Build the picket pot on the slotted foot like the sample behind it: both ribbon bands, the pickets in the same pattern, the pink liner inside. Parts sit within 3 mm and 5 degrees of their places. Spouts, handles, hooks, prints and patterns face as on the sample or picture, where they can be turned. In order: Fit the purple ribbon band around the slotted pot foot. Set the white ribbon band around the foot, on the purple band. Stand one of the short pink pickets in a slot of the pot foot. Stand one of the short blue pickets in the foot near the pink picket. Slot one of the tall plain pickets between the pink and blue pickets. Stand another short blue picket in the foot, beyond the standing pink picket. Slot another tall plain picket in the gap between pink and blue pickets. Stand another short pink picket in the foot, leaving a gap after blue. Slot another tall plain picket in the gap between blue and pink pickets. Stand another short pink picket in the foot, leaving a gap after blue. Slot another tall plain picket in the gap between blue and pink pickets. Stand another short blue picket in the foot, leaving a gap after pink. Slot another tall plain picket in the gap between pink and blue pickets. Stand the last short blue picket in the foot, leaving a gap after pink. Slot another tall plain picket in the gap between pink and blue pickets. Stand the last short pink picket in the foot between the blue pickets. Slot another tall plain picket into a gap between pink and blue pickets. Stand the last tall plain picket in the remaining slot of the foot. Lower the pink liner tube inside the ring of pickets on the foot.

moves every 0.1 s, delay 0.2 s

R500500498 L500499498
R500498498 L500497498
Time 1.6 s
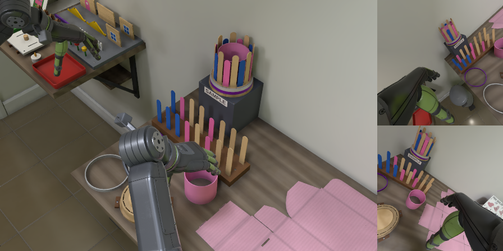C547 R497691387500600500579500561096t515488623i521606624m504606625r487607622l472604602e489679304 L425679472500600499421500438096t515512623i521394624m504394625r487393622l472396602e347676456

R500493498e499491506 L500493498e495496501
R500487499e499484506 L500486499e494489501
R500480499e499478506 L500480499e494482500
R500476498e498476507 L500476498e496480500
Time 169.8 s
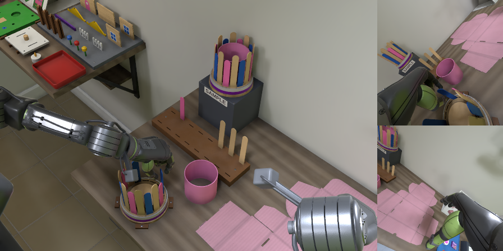C547 R554654329500600500571500571096t515488623i521606624m504606625r487607622l472604602e539649249 L480727417508600506412510454008t515470624i515437626m506457569r490460562l479461557e382677428

Lm500500502r500500502l500500502
L499495499m500500502r500500502
L499486499m500500502r500500502e501490503
L503476503500499500500m500500502
L511469511500497500500
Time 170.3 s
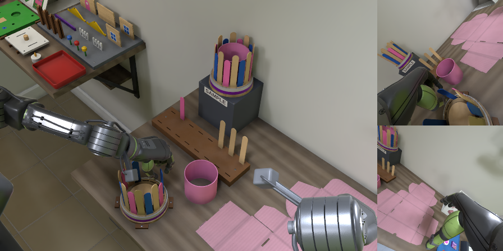C547 R554654329500600500571500571096t515488623i521606624m504606625r487607622l472604602e539649249 L481725417508599506412510454008t515470624i515437626m506457572r490460565l479461560e382675428

L523473521500494500500m500499502
L535485531500491500500
L542493539500488500500e540495498
L544496541500488500500
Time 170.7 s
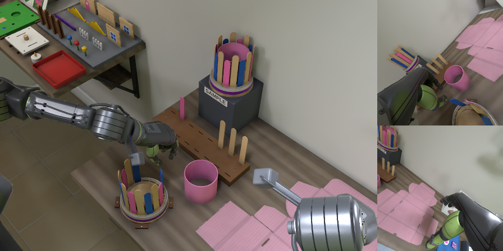C547 R554654329500600500571500571096t515488623i521606624m504606625r487607622l472604602e539649249 L487714423508599506415510448008t515470624i515437626m507457574r490460566l479461560e391671429

L545496541501488499500
L544497540501488499500
L543497539501488499500
L541498538501488499500e551490480
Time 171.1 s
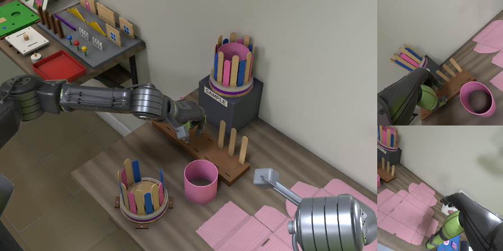C547 R554654329500600500571500571096t515488623i521606624m504606625r487607622l472604602e539649249 L506712441506600507425509434008t515470624i515437626m507456574r490460566l479461560e411669426

L532504530501491499500
L518511517501495499500
L506513507
L501508503501499499500
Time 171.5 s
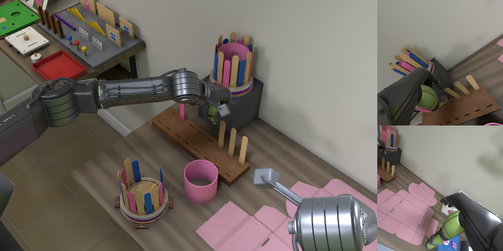C547 R555654329500600500571500571096t515488623i521606624m504606625r487607622l472604602e539649249 L522712455505600508436509424008t515470624i515437626m507456574r490460566l479461560e428667419

hold
L499501500
hold
hold
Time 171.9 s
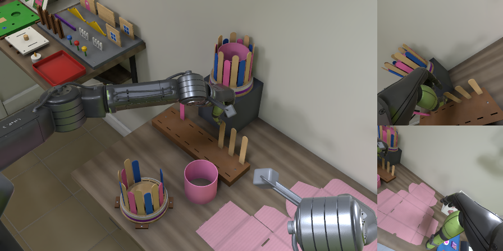C547 R554654329500600500571500571096t515488623i521606624m504606625r487607622l472604602e539649249 L523715456506599508437510423008t515470624i515437626m507456574r490460566l479461560e429668418

hold
L499506500t500495500i501505500
L499512500
L499514499t500495500i501506500
L499512500t500496500i501506500
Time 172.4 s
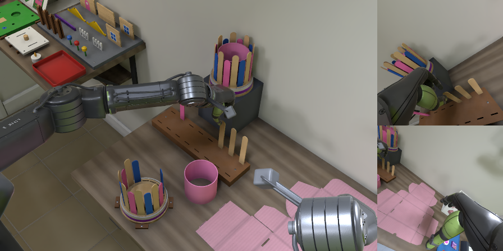C547 R554654329500600500571500571096t515488623i521606624m504606625r487607622l472604602e539649249 L523717456506599508437510423003t515466624i516440626m507456574r490460566l479461560e429669417

L498508500t499496500i500505500
Lt499496500i500506500
L499501500t500496500
Lt500495500
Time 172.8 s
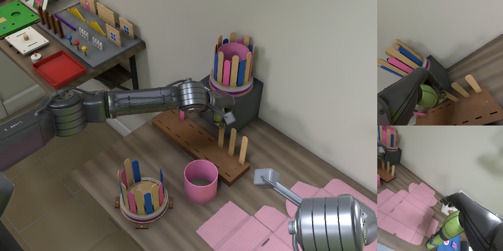C547 R554654329500600500571500571096t515488623i521606624m504606625r487607622l472604602e539649249 L522721456506599509437510423000t515462624i516446626m507456574r490460566l479461560e429671417

Lt501496498i501505498m500500499l500500499
Lt501493497i502509497m500500497r500499498l500500498
Lt501491496i502511496r500500497l501500497
Lm500500497
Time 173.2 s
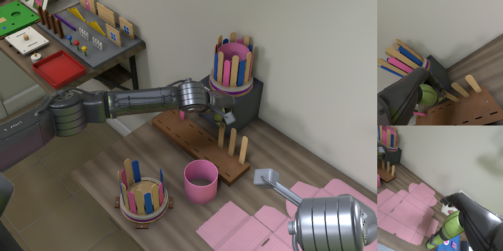C547 R554654329500600500571500571096t515488623i521606624m504606625r487607622l472604602e539649249 L523721456506599509437510423000t515461624i517448626m507456573r490460565l478461559e429671417

Lt501490497m500500497r500500497l501499497
Lm500500497r500500497
L499499499m500500497l500500498
L499492499m500500497r500500497l500500498
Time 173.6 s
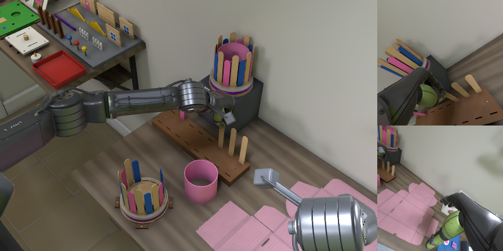C547 R554654329500600500571500571096t515488623i521606624m504606625r487607622l472604602e539649249 L523721456506599509437510423000t515460624i517448626m507456569r490460561l479460555e429671417

L497483499
L489476495500503500500m500500497r500499497l500499498
L479474489500506500500
L465474482501511499500m500500497l500499498e455493524
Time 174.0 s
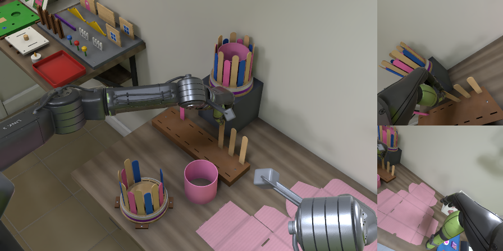C547 R555654329500600500571500571096t515488623i521606624m504606625r487607622l472604602e539649249 L521715455506599509436510424000t515460624i517448626m507456566r490460558l479460553e426669419

L454477476501514499500e442492525
L447478473500516499500m500499498r500499499
L445478471500517499500
L445477471500518499500
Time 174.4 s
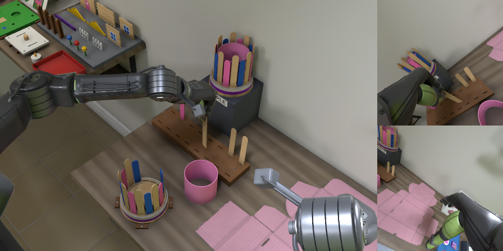C547 R554654329500600500571500571096t515488623i521606624m504606625r487607622l472604602e539649249 L504704446510599509423513438000t515460624i517448626m507456563r490459557l478459551e404666429

L445477471499518499500r499499499
L446477471499518499500
L447478470499518499500e444486495
L455485468499518499500e451487493
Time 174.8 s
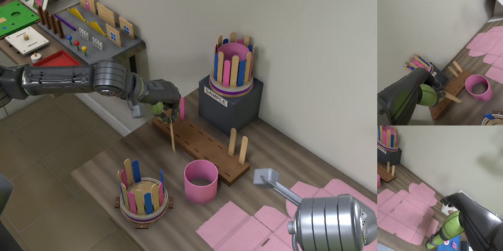C547 R554654329500600500571500571096t515488623i521606624m504606625r487607622l472604602e539649249 L482693434514599506410515459000t515460624i517448626m507455562r490458556l478459551e378662431

L466495465499518499500e461491492
L486520467499514499500
L504541471500509499500
L510550476499506500500
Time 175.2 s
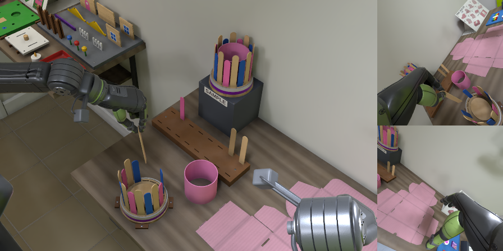C547 R554654329500600500571500571096t515488623i521606624m504606625r487607622l472604602e539649249 L468690421517599503404517480000t515460624i517448626m507455562r490458556l478459551e363659428

L509540482499504500500
L505527488
L503516492500501499500
L501508496
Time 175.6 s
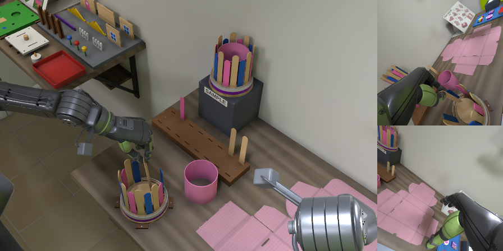C547 R554654329500600500571500571096t515488623i521606624m504606625r487607622l472604602e539649249 L472708412517599501402517488000t515460624i517448626m507455562r490458556l478459551e365666428

hold
hold
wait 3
L499501500
hold
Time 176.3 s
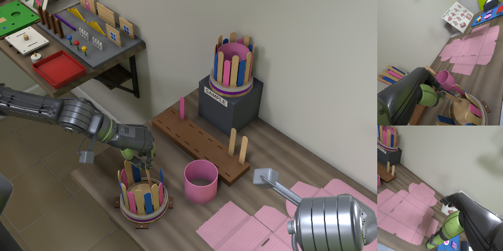C547 R554654329500600500571500571096t515488623i521606624m504606625r487607622l472604602e539649249 L472711411518598501402518488000t515460624i517448626m507455562r490458556l478459551e366668428

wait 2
L506503500
L512505500
L514506499
L511505499
L508505499
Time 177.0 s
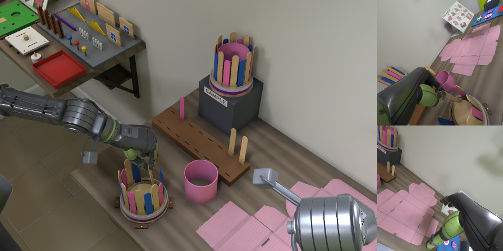C547 R554654329500600500571500571096t515488623i521606624m504606625r487607622l472604602e539649249 L476712411518598501402518488000t515460624i517448626m507455562r490458556l478459551e371670428

L505505500
hold
hold
Lt502490497r500499500
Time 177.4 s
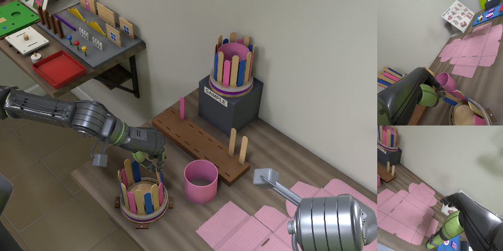C547 R554654329500600500571500571096t515488623i521606624m504606625r487607622l472604602e539649249 L479713411518598501402518488000t515460624i517448626m507455562r490458556l478459551e373671428

hold
hold
hold
hold
